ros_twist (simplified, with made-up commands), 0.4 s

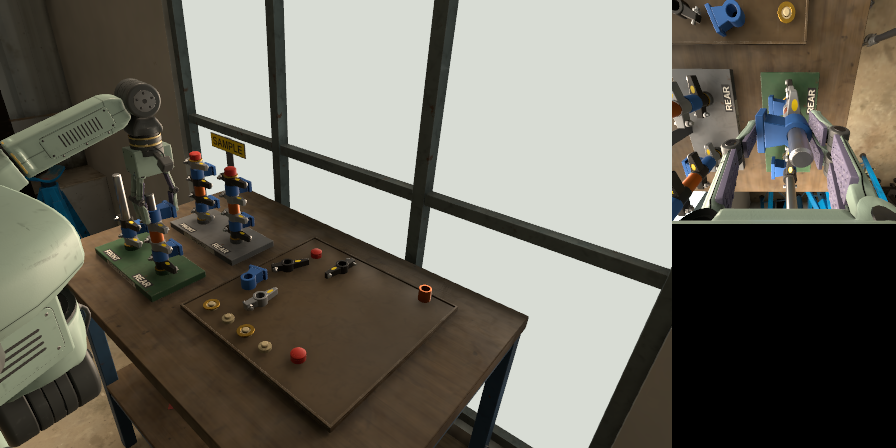R 672 205 1004, 0 0 -100, -94 35 0, 61. Base. Camera 0 -486 1443, 82 32 -47, 37 -93 2

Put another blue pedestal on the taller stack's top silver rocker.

twist: {linear: {x: 0.000, y: 0.000, z: -0.004}, angular: {x: 0.00, y: 0.00, z: 0.00}}
gripper: {position: 0.075}
cmd_vel: {linear: {x: 0.000, y: 0.000}, angular: {z: 0.000}}
